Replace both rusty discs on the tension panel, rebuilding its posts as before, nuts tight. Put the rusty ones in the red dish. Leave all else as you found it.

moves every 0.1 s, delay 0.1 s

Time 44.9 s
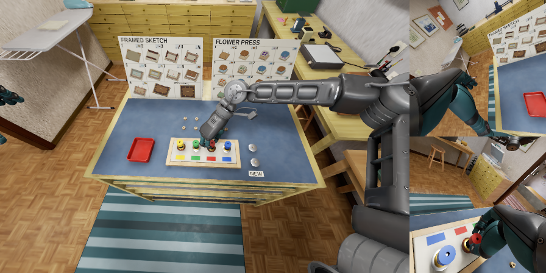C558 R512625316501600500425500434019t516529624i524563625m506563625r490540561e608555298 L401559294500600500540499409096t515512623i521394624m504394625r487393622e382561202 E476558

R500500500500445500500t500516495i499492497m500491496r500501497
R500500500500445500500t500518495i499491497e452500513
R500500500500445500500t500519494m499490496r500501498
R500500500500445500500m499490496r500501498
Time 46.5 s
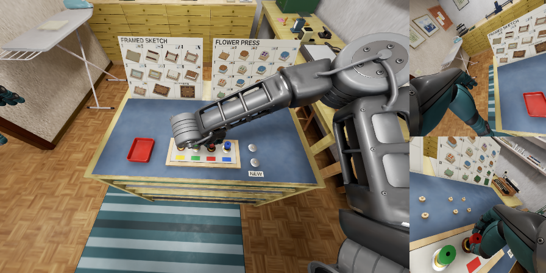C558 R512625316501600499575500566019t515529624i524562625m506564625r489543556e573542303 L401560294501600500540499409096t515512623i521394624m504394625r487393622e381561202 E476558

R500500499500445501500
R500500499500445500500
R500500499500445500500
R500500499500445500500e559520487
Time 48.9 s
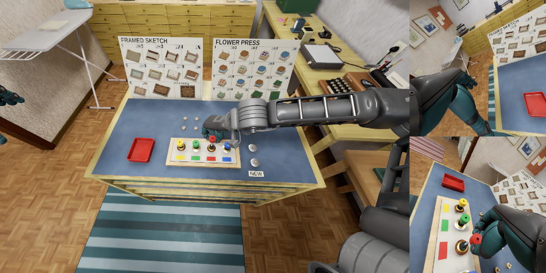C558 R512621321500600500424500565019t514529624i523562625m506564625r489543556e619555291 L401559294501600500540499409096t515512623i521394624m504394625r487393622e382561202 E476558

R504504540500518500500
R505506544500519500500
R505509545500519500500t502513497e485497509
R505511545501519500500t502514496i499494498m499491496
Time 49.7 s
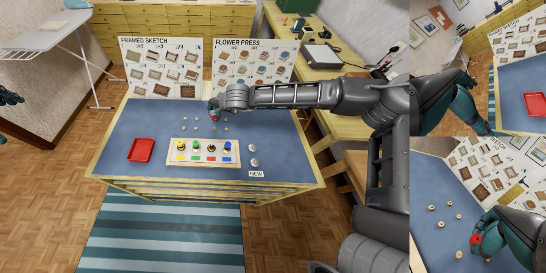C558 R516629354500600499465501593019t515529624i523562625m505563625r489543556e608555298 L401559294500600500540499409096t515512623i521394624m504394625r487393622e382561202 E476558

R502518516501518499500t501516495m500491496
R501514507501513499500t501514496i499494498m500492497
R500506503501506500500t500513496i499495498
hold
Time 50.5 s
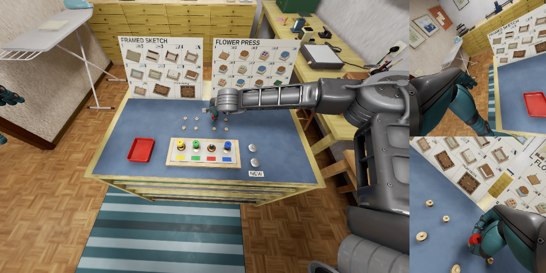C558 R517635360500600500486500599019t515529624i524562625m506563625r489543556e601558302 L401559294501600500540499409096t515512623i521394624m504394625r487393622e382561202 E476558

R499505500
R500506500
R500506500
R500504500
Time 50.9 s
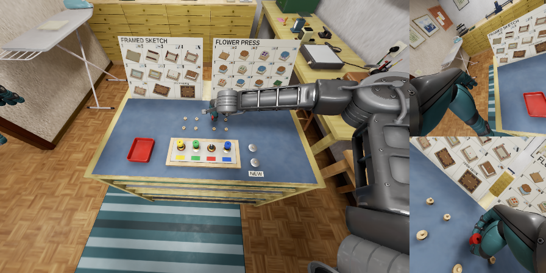C558 R517638360500600500486500599019t515529624i524562625m506563625r489543556e600559302 L401559294501600500540499409096t515512623i521394624m504394625r487393622e382561202 E476558

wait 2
Rt500507498i500498499m500496498
R500500500t500499500i500499500m500499500
R500499500t500498500i500502500m500502500
Rt500496500i500504500m500504500
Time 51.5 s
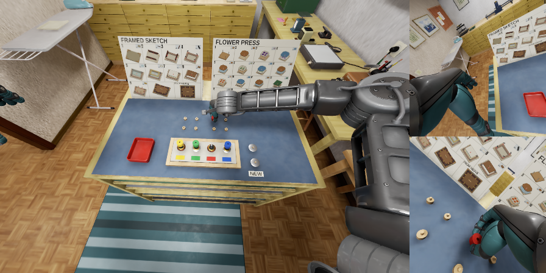C558 R517638360500600500486500599021t515527624i524563625m506564625r489543556e600559302 L401559294501600500540499409096t515512623i521394624m504394625r487393622e382561202 E476558

R500498500t500490500i500512500m500512500r500499502
R500496500t500479500i500523500m500523500r500499505
R500490500t500470500i500532500m500531500r500499506
R500484499t500472499i500530500m500530500r501499506e503491497
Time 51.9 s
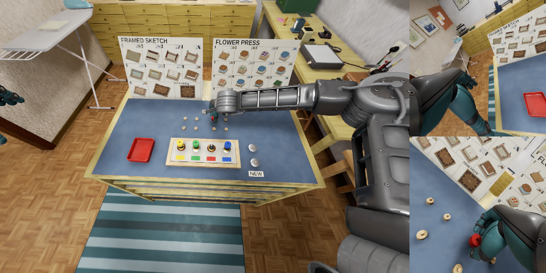C558 R517637360500600500486501599044t515517624i524575625m506577626r489542558e600558302 L401559294501600500540499409096t515512623i521394624m504394625r487393622e382561202 E476558

R500481496t500481498r501499505e502490497
R499482492e505491496
R498485483i500502500r500500502e506493496
R497486474i500501500e507492495
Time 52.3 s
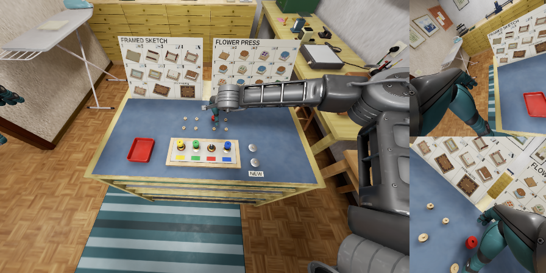C558 R517630359500600500486500599096t515488623i524605624m506606626r490540565e602555301 L401559294501600500540499409096t515512623i521394624m504394625r487393622e382561202 E476558

R497487464r500500501
R497488458
R496490455
R495492455
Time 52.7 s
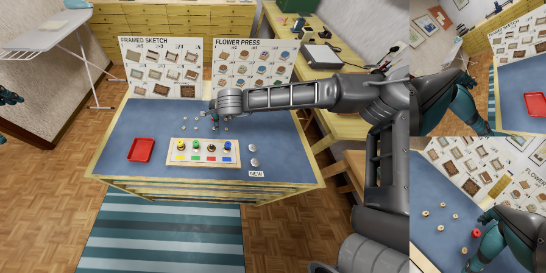C558 R516625345500600500486500599096t515487623i524605625m506606626r490541566e605552299 L401559294501600500540499409096t515512623i521394624m504394625r487393622e382561202 E476558

R496494456
R497496457
R497498461e496491499
R496499468e494491500
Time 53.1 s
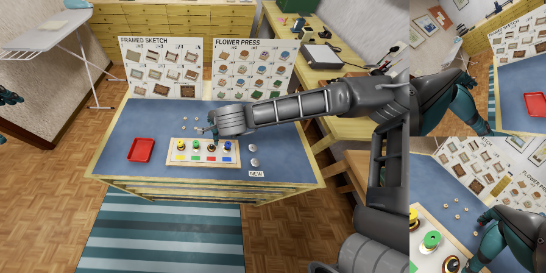C558 R514622327500600500486500599096t515487623i524605625m506606626r490541566e606550298 L401559294501600500540499409096t515512623i521394624m504394625r487393622e382561202 E476558

R497502478e495498502
R499504487e497501502
R500503494
hold
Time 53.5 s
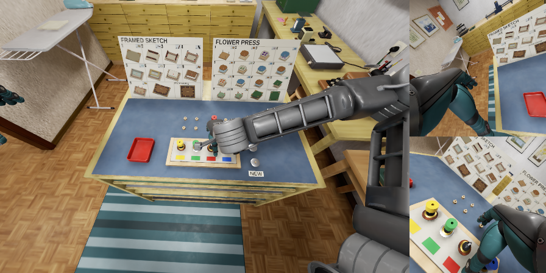C558 R512623316500600500486500599096t515487623i524604625m506606626r490541566e604548298 L401559294501600500540499409096t515512623i521394624m504394625r487393622e382561202 E476558

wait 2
Rm500499500
Ri497501499m500486500
Ri494501499m499460489
Ri493502499m499444466
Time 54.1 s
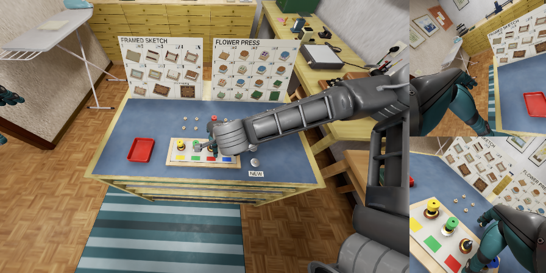C558 R512623316500600500486500599093t515487623i521602625m505588624r490541566e604549298 L401559294501600500540499409096t515512623i521394624m504394625r487393622e382561202 E476558

Ri494503498m501455453
Rm501479463
Rm501495486
Ri500501500m500499494
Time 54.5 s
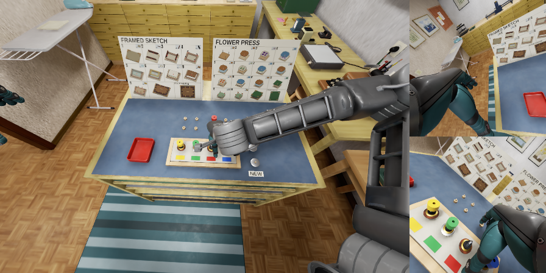C558 R512623316500600500486500599072t515487623i515605623m506544578r490541566e604549298 L401559294501600500540499409096t515512623i521394624m504394625r487393622e382561202 E476558

hold
R500501500t500515502i500484502
R500503501t500517500i500487502
R500506501t500515497i500488499
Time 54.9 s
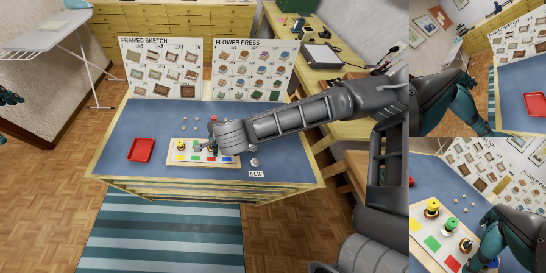C558 R512623316500600500486500599060t515495624i515596626m506543575r490541566e604549298 L401559294501600500540499409096t515512623i521394624m504394625r487393622e382561202 E476558

R500508501t500510491i500489488
R500510500t501512484i501487483
R500510500t501511486i501490485
R500511500t501512491i501491493
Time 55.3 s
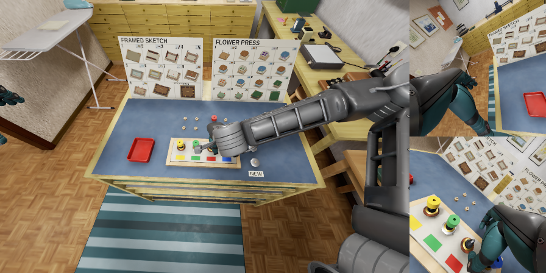C558 R513627316500600500486500599033t516513612i516579612m506543575r490541566e603550299 L401559294501600500540499409096t515512623i521394624m504394625r487393622e382561202 E476558

R500511500t501510497i501490498
R499511500t501511499i501489500
R499510500t500503499i501497499m500500499r500500499
R500510500t499496500i500498500r500499500
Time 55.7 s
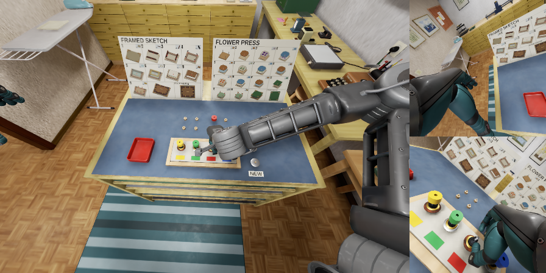C558 R512631317500600500486500599015t517526606i517568608m506543575r490541566e602552300 L401559294501600500540499409096t515512623i521394624m504394625r487393622e382561202 E476558

R501508499t500502500i500499500
R500505500t500504499i501490497m500500498r500500499
R500502500t500499500i500498500m500500501r500501500
Rt500502500i500499500m500500501
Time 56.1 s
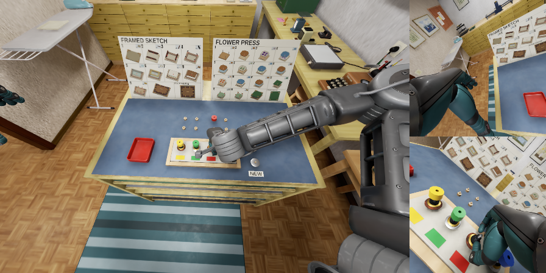C558 R512634317500600500486500599011t517527606i518562606m506543573r490540565e601553301 L401559294501600500540499409096t515512623i521394624m504394625r487393622e382561202 E476558

Rt501509498i501494498m500500499r500500499
Rt501503500i500500501m500501500r500500501
Rt501501499i501497499m500501498r500500498
Rt500501501i500497501m500500502r500500501
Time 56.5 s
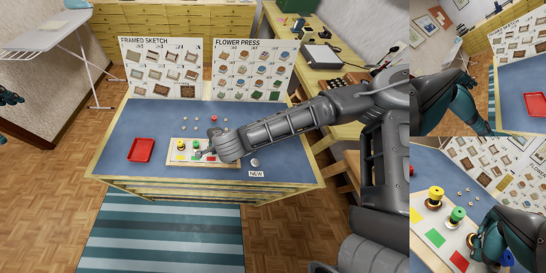C558 R512634316500600500486500599007t517530606i518562607m506544573r490541565e601553301 L401559294501600500540499409096t515512623i521394624m504394625r487393622e382561202 E476558

Ri500496501
Rt500504501i500496501
Rt500504500i500496500
Rt500502500i500497500
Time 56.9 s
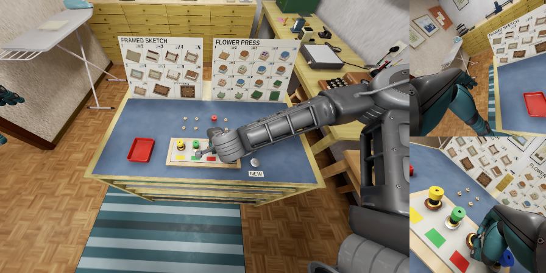C558 R512634316500600500486500599002t517534607i518558608m506543574r490540566e601553301 L401559294501600500540499409096t515512623i521394624m504394625r487393622e382561202 E476558

Rt500501499i500498499m500501499r500500499
Rt501502498i501496498m500500497r500500497
R500499500m500500497
R500497500t500504498i501495498m500500497r500500497
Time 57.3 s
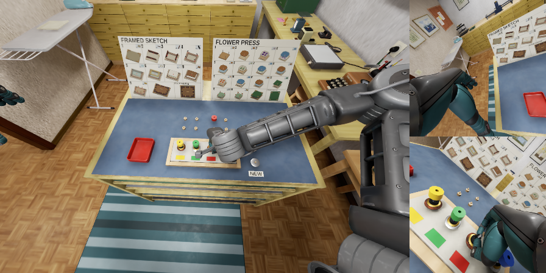C558 R512634316500600500486500599001t518534606i519557608m506543572r490540564e601553301 L401559294501600500540499409096t515512623i521394624m504394625r487393622e382561202 E476558

R500492500m500500497r500500497
R500488499m500500497
R500485500m500500497r500500497
R500484500
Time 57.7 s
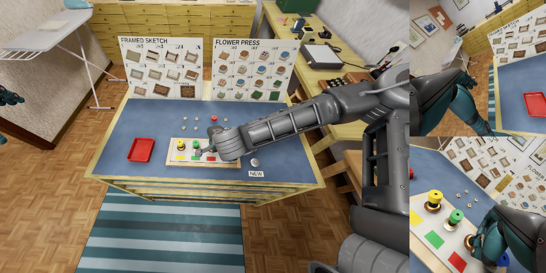C558 R513629316500600500486500599001t518534606i519556608m506543568r490541560e602552300 L401559294501600500540499409096t515512623i521394624m504394625r487393622e382561202 E476558

R500485502m500500497r500501498
R500489505
R502494513e504496497
R503500523m500501499r500501499
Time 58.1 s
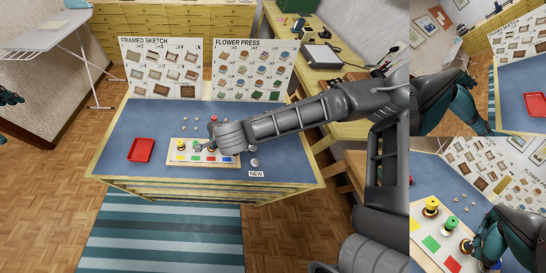C558 R513625318500600500486500599001t518534606i519556608m506543565r490541558e603550299 L401559294501600500540499409096t515512623i521394624m504394625r487393622e382561202 E476558

R505505534
R506510544
R507514547
R506518543
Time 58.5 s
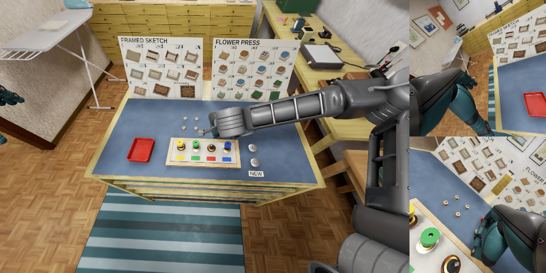C558 R515628335501600499486501599001t518534606i519556608m506544565r490542558e605553299 L401559294501600500540499409096t515512623i521394624m504394625r487393622e382561202 E476558

R505521534
R503523522
R502521512e494507504
R501512504e496502502
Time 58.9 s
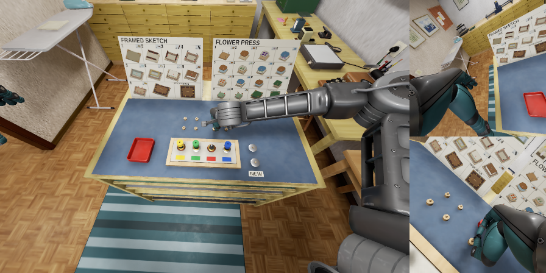C558 R517636345501600499486501599001t518534606i519556608m506544565r490542558e604556300 L401559294500600500540499409096t515512623i521394624m504394625r487393622e382561202 E476558

R500504501
hold
hold
R500501500
R500502500
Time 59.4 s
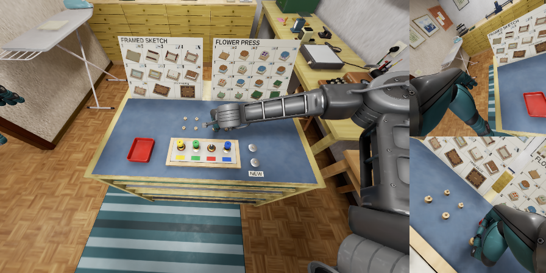C558 R517638346500600500486501599001t518534606i519556608m506544565r490542558e603557301 L401559294501600500540499409096t515512623i521394624m504394625r487393622e382561202 E476558

R500504500
R500505500
R500506500
R500506500
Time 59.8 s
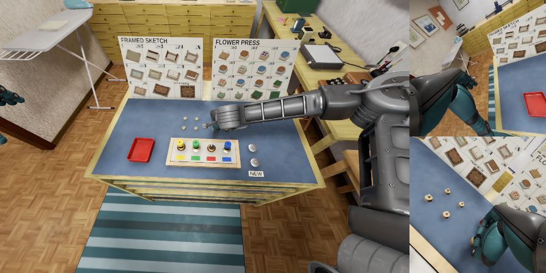C558 R517640346500600500486500599001t518534606i519556608m506544565r490542558e603558301 L401559294501600500540499409096t515512623i521394624m504394625r487393622e382561202 E476558

hold
hold
hold
Rt500501500i500497499
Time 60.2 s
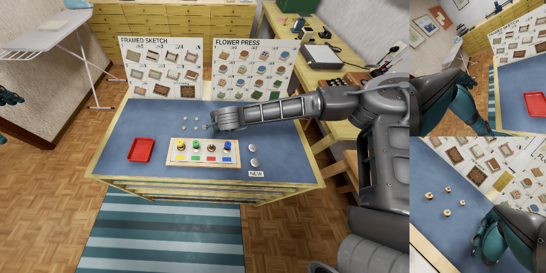C558 R517641346500600500486500599001t518534606i519556608m506544565r490542558e603558301 L401559294501600500540499409096t515512623i521394624m504394625r487393622e382561202 E476558

R500499500t500500499i500499500
R500498500t500498500i500502500
R500496500t500495501i500504499
R500491500t500491501i499512499m500500502r500499502
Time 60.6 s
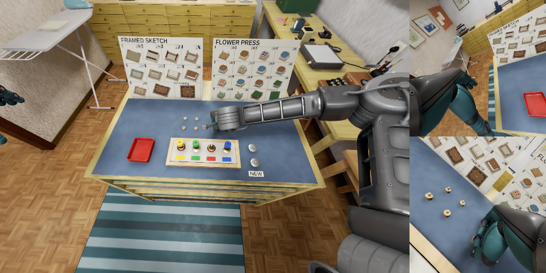C558 R517641346500600500486500599003t518533606i518558609m506544565r490542558e603558301 L401559294501600500540499409096t515512623i521394624m504394625r487393622e382561202 E476558

R500485499t500491501m500499506r500499505
R499480496t500497500i499506500m500499507r500499506
R498479490m500500506r500499505
R497481480500499500500m500500504r500499503
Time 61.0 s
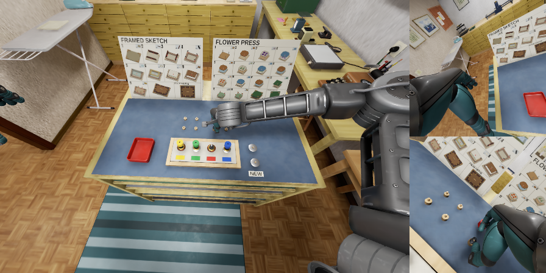C558 R517635345500600500486500599017t517524607i517568608m506543570r490541562e604556300 L401559294501600500540499409096t515512623i521394624m504394625r487393622e382561202 E476558

R496482470r500499502
R494486459500500500500e500489497
R493489452r500500501
R493493454
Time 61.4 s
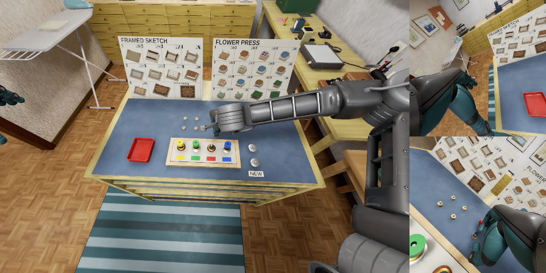C558 R515627331500600500485500599015t518526607i517568608m506543574r490540565e605551298 L401559294501600500540499409096t515512623i521394624m504394625r487393622e382561202 E476558

R494496462
R496501475
R497506485
R499511493
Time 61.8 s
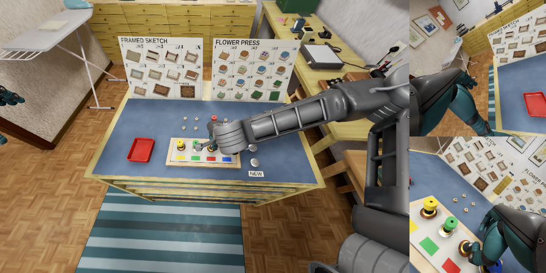C558 R512627317500600500486500599015t518526607i517568608m506543574r490540566e603551299 L401559294501600500540499409096t515512623i521394624m504394625r487393622e382561202 E476558

R500515498
R500517500
R500516500
R500513500
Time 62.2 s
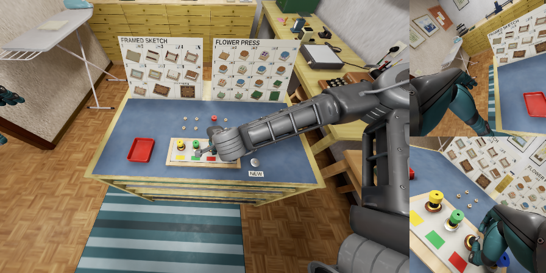C558 R512633316500600500486500599015t518526607i517568608m506543574r490540566e601553301 L401559294501600500540499409096t515512623i521394624m504394625r487393622e382561202 E476558

R500511500
hold
R500502500
hold
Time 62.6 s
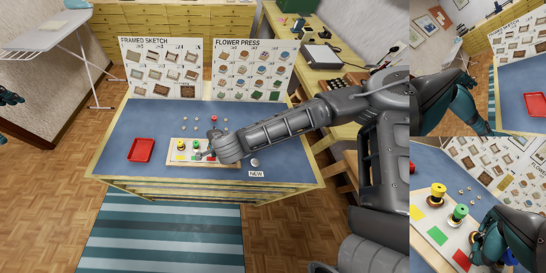C558 R512636316500600500486500599015t518526607i517568608m506543574r490540566e600555301 L401559294501600500540499409096t515512623i521394624m504394625r487393622e382561202 E476558

hold
Rt500505500i501495500
hold
Ri501495500
Ri500495500
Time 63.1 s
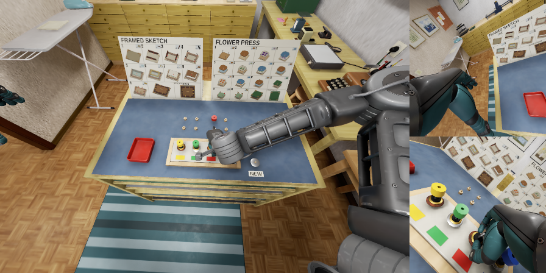C558 R512636316500600500486500599009t518530607i518564608m506543574r490540566e600555301 L401559294501600500540499409096t515512623i521394624m504394625r487393622e382561202 E476558

Rt500501500i500495500
Rt500498499i500499499
Rt500501498i501498498m500500499r500500499
Rt500502498i501497498m500500497r500500497
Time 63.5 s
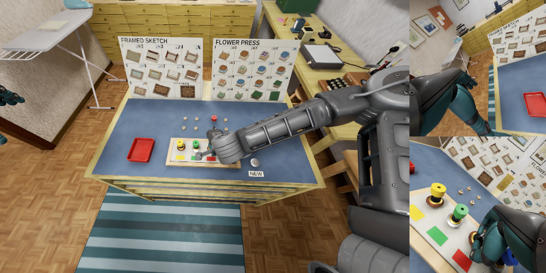C558 R512636316500600500486500599008t518529606i518561608m506543574r490540566e600555301 L401559294501600500540499409096t515512623i521394624m504394625r487393622e382561202 E476558

R500500500t500503499i500496499
R500497500m500500497r500500497
R500494500m500500497r500500497
R500488500i501495498m500500497e501491497
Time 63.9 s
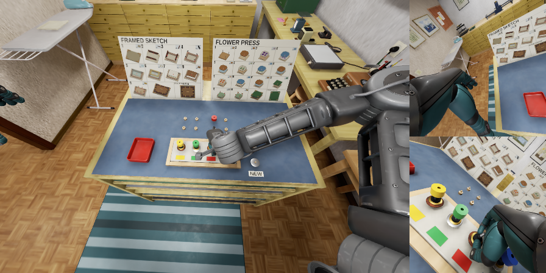C558 R512635316500600500486500599006t518531606i518561608m506543570r490540562e601554301 L401559294501600500540499409096t515512623i521394624m504394625r487393622e382561202 E476558

R500482500m500500497r500500497
R500479500
R500480501t500502498m500500497r500501498
R502486503
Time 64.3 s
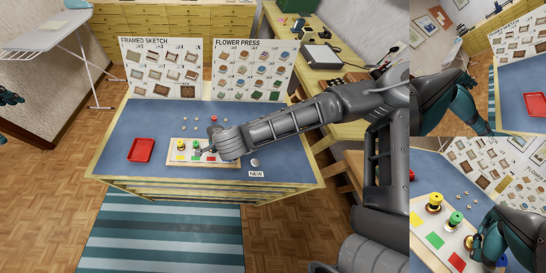C558 R512627316500600500486500599006t518531607i518561608m506543566r490540559e602550299 L401560294501600500540499409096t515512623i521394624m504394625r487393622e382561202 E476558

R504491507
R509497515m500501499r500501499
R514501523
R520505530
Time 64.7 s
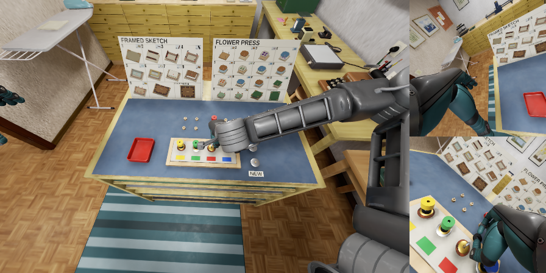C558 R515625320500600500486500599007t518531606i518561608m506544564r490542558e605550298 L401559294501600500540499409096t515512623i521394624m504394625r487393622e382561202 E476558

R523508534
R525511536
R524514536e519518493
R521516533e514518495
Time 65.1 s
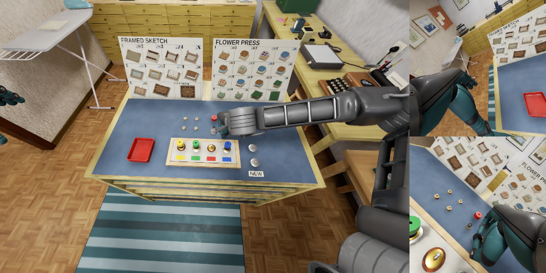C558 R524629334500600500486501599007t518531606i518561608m506544564r490542557e614555295 L401559294501600500540499409096t515512623i521394624m504394625r487393622e382561202 E476558

R518518527
R512520518
R507520511
R503513505
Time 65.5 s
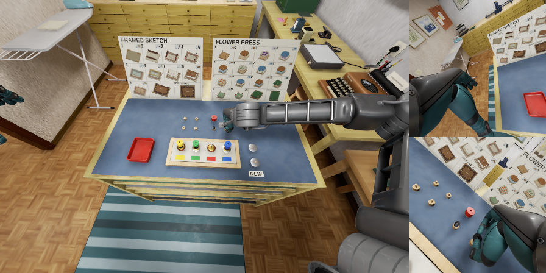C558 R531636344500600499485501599007t518531606i518561608m506544564r490542557e618561293 L401559294501600500540499409096t515512623i521394624m504394625r487393622e382561202 E476558

R501505501
hold
hold
R500501500
R501503500
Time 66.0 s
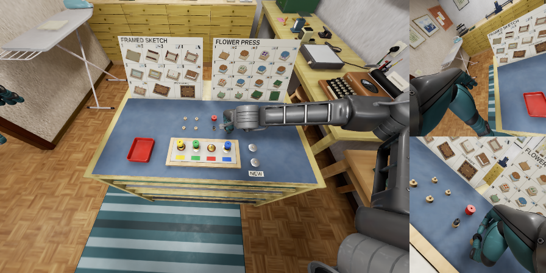C558 R532639345500600500486500599007t518531606i518561608m506544564r490542557e618562294 L401559294501600500540499409096t515512623i521394624m504394625r487393622e382561202 E476558

R501505500
R500506500
R500506500
R500506500
